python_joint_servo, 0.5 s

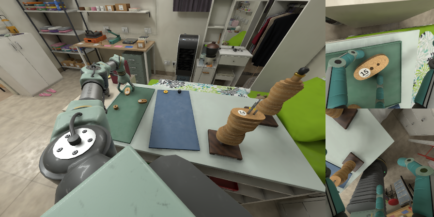R joints 128 28 -117 60 -101 124 -61, 572 -259 349, 0 0 -100, -70 -71 0, 131, tips 0 -112 126, 47 27 146, -47 27 146. L joints 83 70 -97 35 -106 81 -5, 428 776 28, 13 16 -98, 59 78 21, 123, tips 0 112 126, 42 -24 147, -42 -24 147. Torso joints 304. Base. Head 43 45. Camera 85 57 542, 51 48 -71, 68 -73 0
right.servo_j([2.228, 0.485, -2.043, 1.051, -1.767, 2.168, -1.069])
right.gripper.move(0.131)
right.move_thumb(0.000, -0.112, 0.126)
right.move_index(0.047, 0.027, 0.146)
right.move_middle(-0.047, 0.027, 0.146)
left.servo_j([1.441, 1.226, -1.693, 0.609, -1.856, 1.408, -0.092])
left.gripper.move(0.123)
left.move_thumb(0.000, 0.112, 0.126)
left.move_index(0.042, -0.024, 0.147)
left.move_middle(-0.042, -0.024, 0.147)
torso.move(0.304)
base.move(0.000, 0.000, 0.000)
head.move(0.751, 0.785)

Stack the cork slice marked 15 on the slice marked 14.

right.servo_j([2.227, 0.483, -2.044, 1.048, -1.767, 2.169, -1.070])
right.move_thumb(0.000, -0.111, 0.126)
left.servo_j([1.437, 1.220, -1.692, 0.596, -1.851, 1.409, -0.099])
left.gripper.move(0.103)
left.move_index(0.028, -0.016, 0.147)
left.move_middle(-0.028, -0.017, 0.148)
